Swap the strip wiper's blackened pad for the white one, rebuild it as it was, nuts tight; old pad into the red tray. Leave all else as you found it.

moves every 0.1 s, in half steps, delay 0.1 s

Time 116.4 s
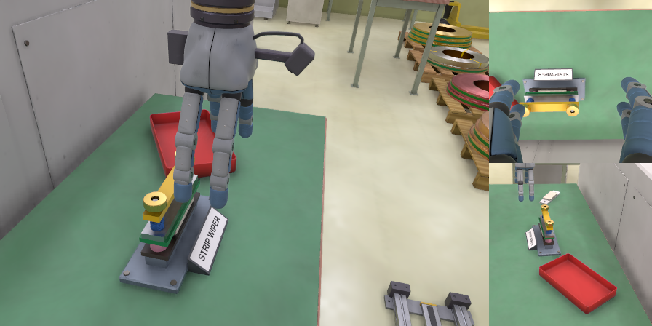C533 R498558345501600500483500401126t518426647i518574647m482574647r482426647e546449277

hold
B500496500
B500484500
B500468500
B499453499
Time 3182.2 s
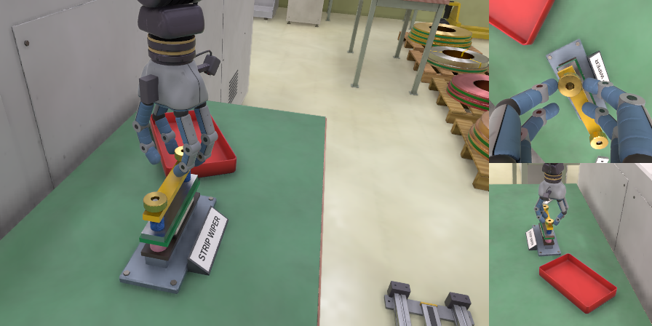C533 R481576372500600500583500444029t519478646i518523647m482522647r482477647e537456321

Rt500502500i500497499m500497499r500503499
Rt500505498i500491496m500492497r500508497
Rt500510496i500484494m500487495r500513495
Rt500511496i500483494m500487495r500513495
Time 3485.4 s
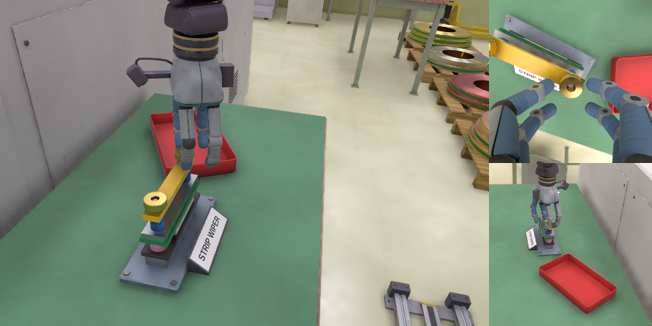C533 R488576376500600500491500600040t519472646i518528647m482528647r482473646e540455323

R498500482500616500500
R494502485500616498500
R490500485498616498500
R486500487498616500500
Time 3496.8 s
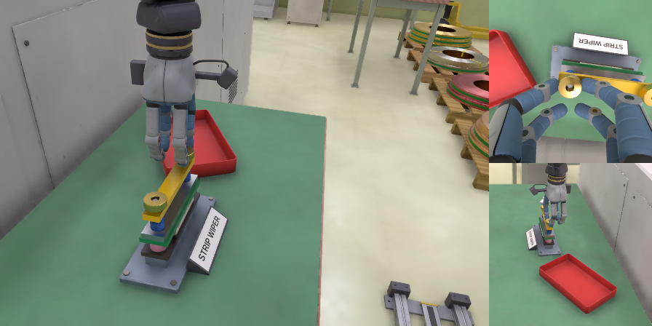C533 R479576376500600500508500400025t519480647i518520646m482512644r482488644e535458324

R505498487500416500500t500509497i501492498m500499500r500501500
R503500492500444500500t500510497i501489497m500497499r500503499
R504500496t500506498i501493498m500501501r500499501
Rt500508497i501492497m500501500r500499500
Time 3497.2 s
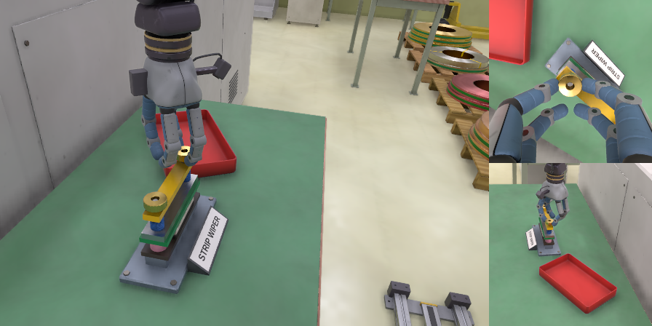C533 R479576373500600500558500418024t519480647i518520647m482511644r482489644e536457322

R502500500500500500500i501491497m500499500r500501500
R500500498t499510497i501490497m500498499
R500500500500502500500t500505499i500495499m500499500r500501500
R500500500500508500500t500500501i500500501m500501500r500499500
R498500502500520500500t500499500i500501500r500498500
R496500504500536500500i500501500m500503501r500497501
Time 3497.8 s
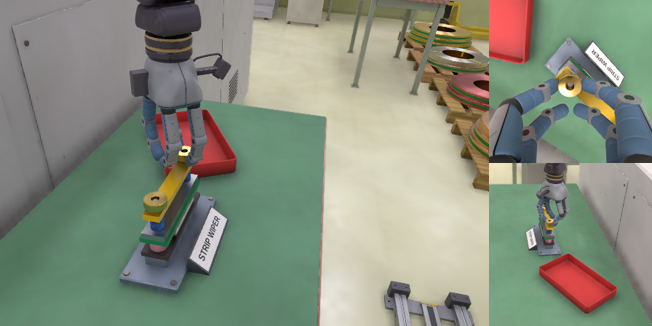C533 R480576373500600500556500417026t519479647i518521647m482511644r482489644e536457322

R497500508498560500500t500499499i500501499
R497500512498588500500i500502499m500503500r500497500
R500500516500608500500t500496499i500505499m500506500r500494500
R500500518500614500500t500493499i500507500m500512501r500488501
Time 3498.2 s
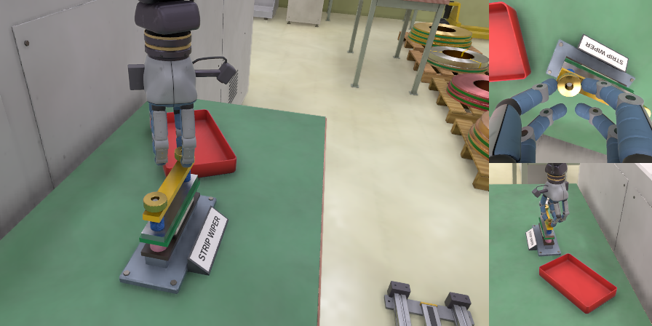C533 R479576375500600500509500400030t519477647i518522646m482514644r482486644e535458324

R504500518500616500500t500494500i500505501m500512502r500488502
R508502515498616500500t500498500r500491502
R512500513498616500500m500505501r500495501
R514500513498616500500r500497501
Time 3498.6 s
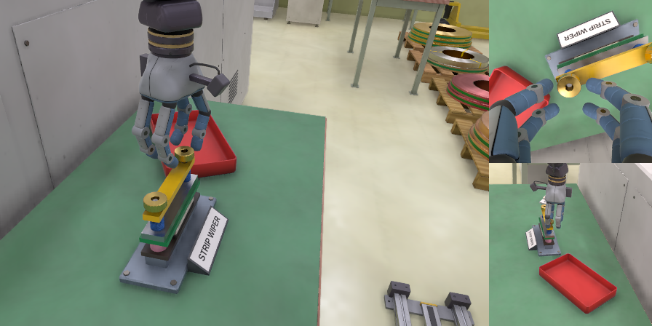C533 R480576378500600500442500418041t519471646i518528647m482525646r482475646e535458325

R515500508500616500500
R517502506500616498500
R518500502498616498500
R518500498498616500500
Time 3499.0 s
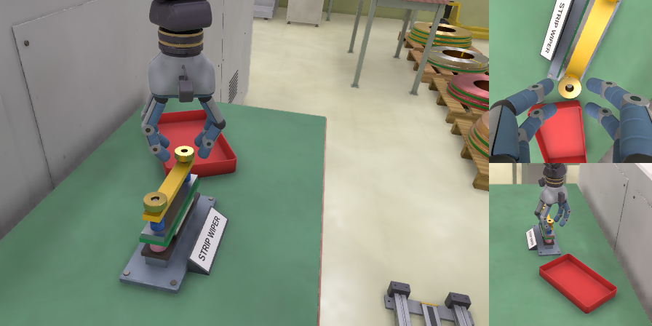C533 R483576380500600500400500496041t519472646i518528647m482527646r482472647e537458326

R517500494500616500500
R515500492500616500500
R513500488500616500500
R509498487498616500500
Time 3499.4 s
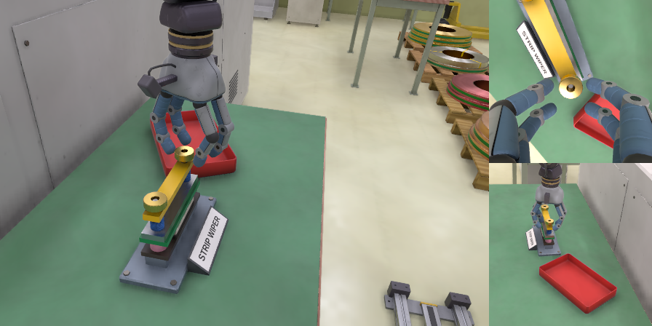C533 R487576379500600500428500570041t519472646i518528647m482527646r482472647e539456324

R506502483498616500500
R504500483498616500500
R500500482500616500500
R498500482500616500500
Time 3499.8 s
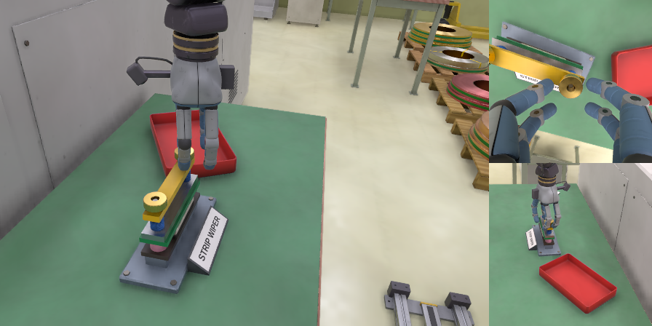C533 R488576376500600500491500600041t519472646i518528647m482527646r482472647e540455323

R494500483498616500500
R490500485498616500500
R486502487498616498500
R485500490500616498500
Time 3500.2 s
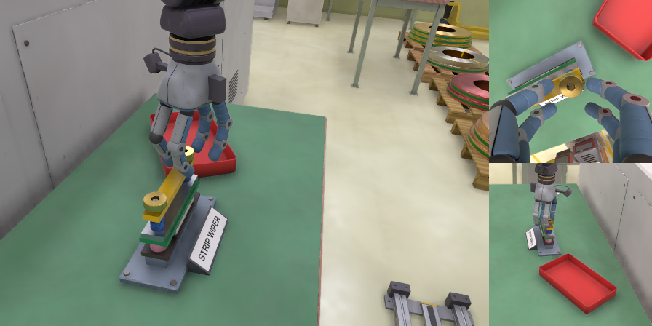C533 R486576372500600500574500568041t519472646i518528647m482527646r482472647e540455321

R483500494500616500500
R484500498500616500500
R482502502498616500500
R482500504498616500500
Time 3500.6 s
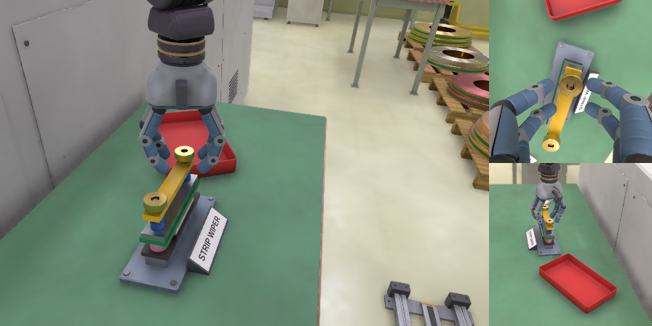C533 R483576371500600500600500493041t519472646i518528647m482527646r482472647e538456321

R486500504500592500500
R494500503500548500500
hold
hold
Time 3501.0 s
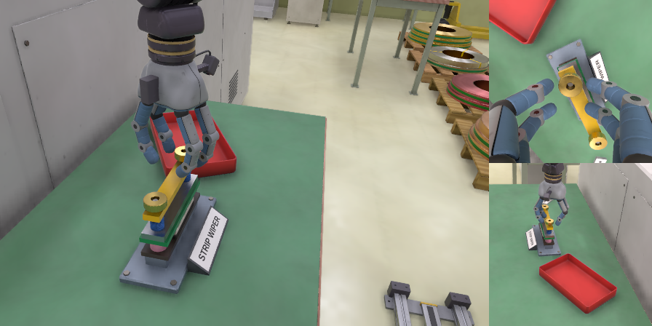C533 R481576372500600500583500445041t519472646i518528647m482527646r482472647e537456322

hold
Rt500503501i500496500m500497501r500504500
Rt500506501i500494500m500494501r500505500
Rt499509500m500496500r500505500
Rt499506500i500494500m500494500r500505500
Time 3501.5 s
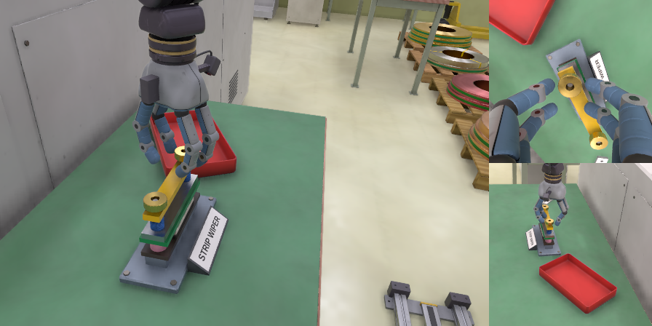C533 R481576372500600500583500445033t519475647i518525647m482524647r482476647e537456322

Rt500505500i500494500m500495500r500505500
Rt500503499i500496499m500495499r500504499
Rt500508497i500490497m500491497r500509497
Rt500512495i500485494m500486494r500513495
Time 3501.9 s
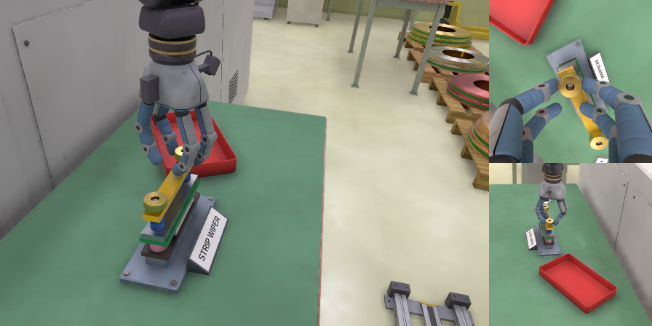C533 R481576372500600500583500445026t518479647i518521647m482519647r482480647e537456322

R500500498500496500500i500484494r500512495
R502500498500486500500t500514495i500482493m500490496r500510496
R504498498500470500500m500495499
R508498497500450500500t500513496i500483494m500498500r500503500
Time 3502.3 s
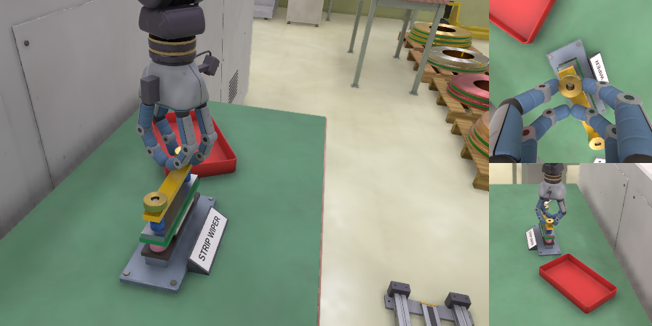C533 R481577372500600500587500450024t519480647i518520646m482506641r482493642e537456321

R512498497500426500500t500512496i500484495m500499500r500501500
R516498498502402500500t499510497i500486496m500501501r500499501
R516500500502388500500t499509497i500489496m500503501r500497501
R518500500500382500500t499507498i500491497m500505502r500495502
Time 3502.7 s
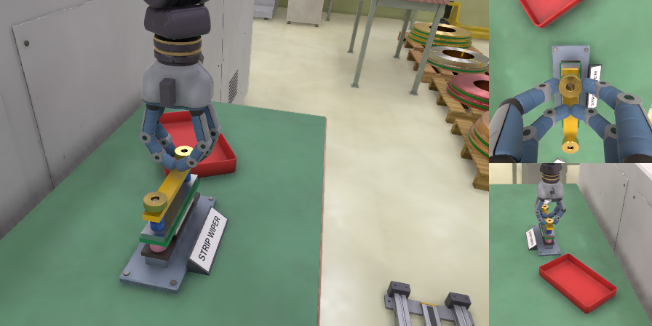C533 R484576372500600500600500504024t519480647i518520647m482507642r482492643e538455321

R517500506500380500500t499506498i501493498m500506502r500494502
R516500512502380502500t499505498i501493498m500506502r500494502
R512500515502382502500i501493498r500497501
R508498515500382500500t500506498i501490497m500499500r500501500
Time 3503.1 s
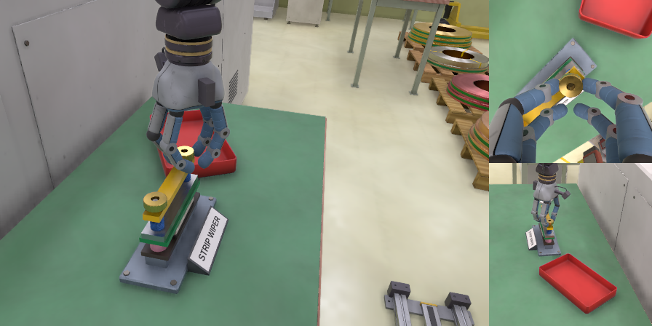C533 R486576373500600500572500569025t519480647i518521647m482512644r482487644e540455321

R506500515500380500500t500510497i501486496m500494498r500506498
R502500518502380500500t500512496i501482494m500490496r500510496
R500500518502382500500i501482494m500492497r500508497
R496500517502382500500t499510497i501485495m500498499r500502499
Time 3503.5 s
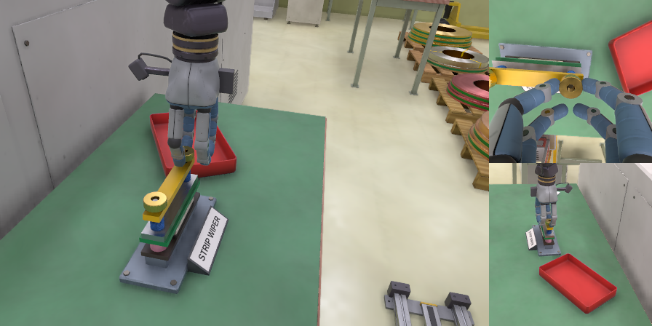C533 R488576376500600500487500599024t519481647i518521647m482507642r482492642e540455323

R492500515500382500500t499508497i501488496m500503501r500497501
R490500515500380500500t499507498i501491497m500505502r500495502
R489500513502380500500t499505498i501493498m500506502r500494502
R485500508502380500500t499505499i501493498m500505502r500495502
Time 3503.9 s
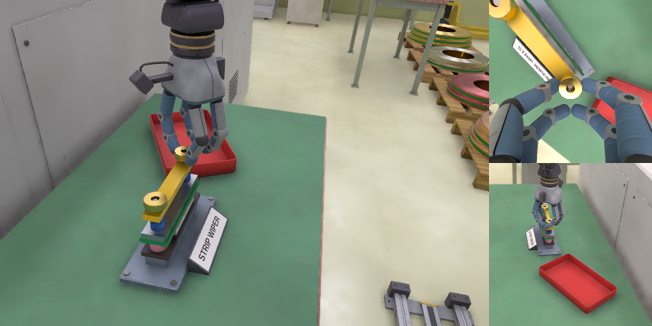C533 R486576379500600499419500558024t519480647i518521647m482510643r482490643e538457325

R483498506502382500500i501493498
R480500500500382500500t499507498i502491497m500499500r500500501
R482500498500380502500t499508497i502490497r500502499
R481500494500380502500i502490497m500497499r500503499
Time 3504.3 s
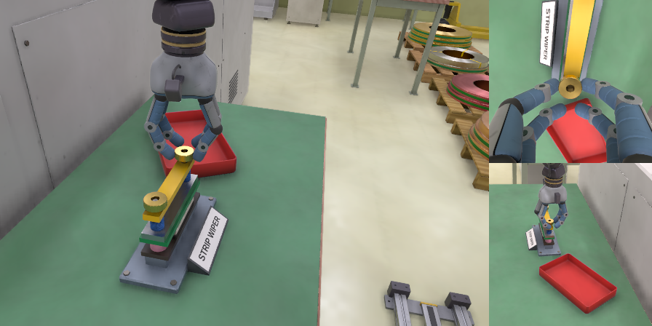C533 R482576380500600500402500480025t518480647i518520646m482513645r482486645e536458326

R485498492502382502500i502491497m500499499r500501499
R485500490502382502500t500507498i502493498
R490500483502382500500t500508498i502492498
R490500483502382500500t500510497i502489497m500498500r500502499
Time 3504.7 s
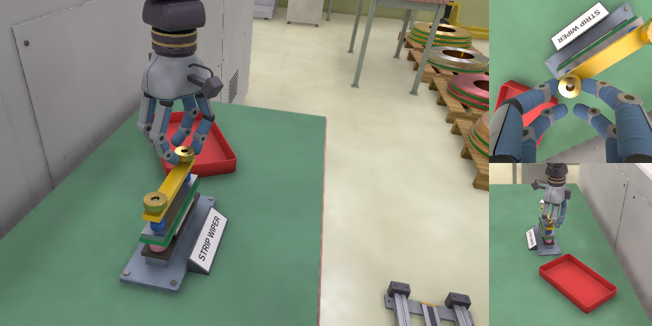C533 R480576378500600500449500414025t519479647i518520646m482511644r482488644e535458325

R496500482502382500500t499511496i502488496m500497499r500503499
R500500482500380500500t499510496i502489496m500498499
R500498482500392500500t499509497i502490497r500501500
R502500486500416500500i502491498m500502501r500498501
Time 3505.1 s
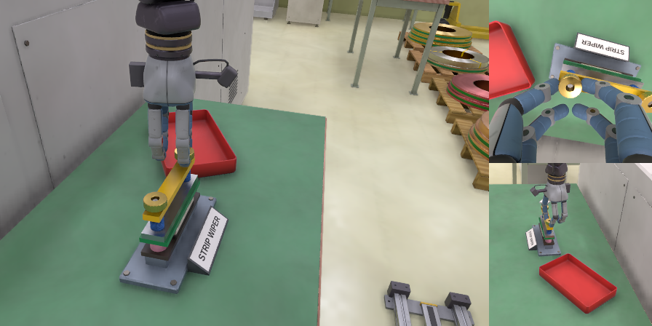C533 R479576375500600500528500404024t519480647i518520646m482509643r482490643e536457323

R503500492500446500500i502490497
R504500496500474500500i502490497m500501501r500499500
Ri502490497
Rt499508497i502491497m500501500
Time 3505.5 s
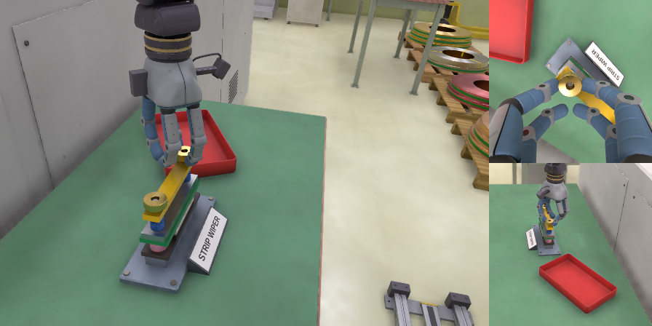C533 R480576373500600500558500419024t519480647i518520647m482510644r482489644e536457322

Ri503492497r500499500
R500500500500504500500t500504499i501496499
R500500500500510500500t501500500i500500501m500499500r500500501
R498500502500520500500i500501500m500499500r500499500
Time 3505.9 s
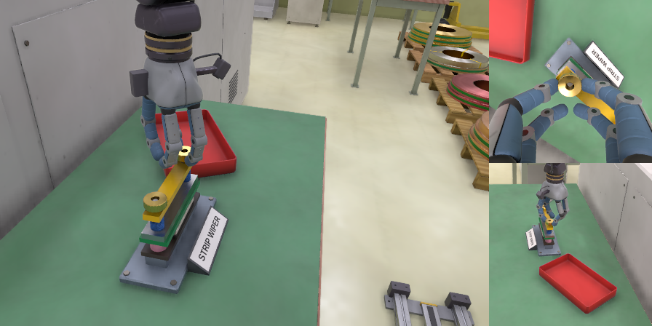C533 R480576373500600500557500418025t519479647i518520647m482511644r482488644e536457322

R496500504500534500500t500499500i500501500m500501500
R497500508498558500500
R497500512498582500500t499499500i500501500m500503500r500498500
R500500516500600500500t500496500i500505500m500506501r500494501
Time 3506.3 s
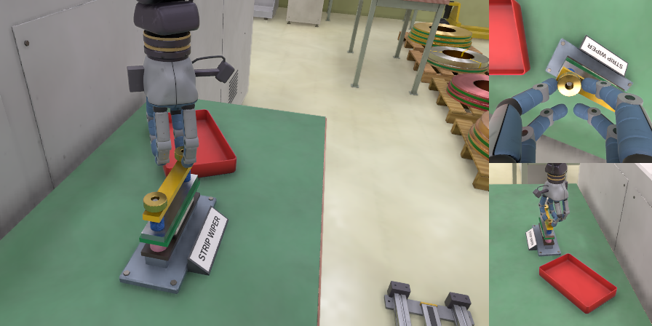C533 R479576374500600500529500404029t519477647i518522647m482511644r482488644e536457323

R500500516500604500500t500492499i500508500m500513502r500488502
R504500516500606500500t500494499i500506500m500513502r500487502
R506502515498606500500t500498500i500503500m500511502r500490502
R510500513498606500500t500501500r500494501
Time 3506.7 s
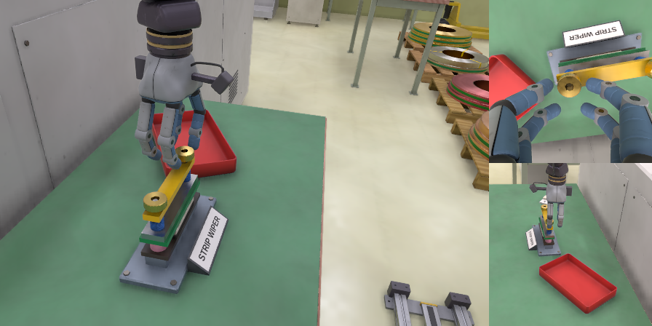C533 R479576378500600500450500414042t519470647i518528647m482524646r482475646e535458325

R512500513498606500500
R513500509500606500500
R515502506500606498500m500501500
R515500504500606498500
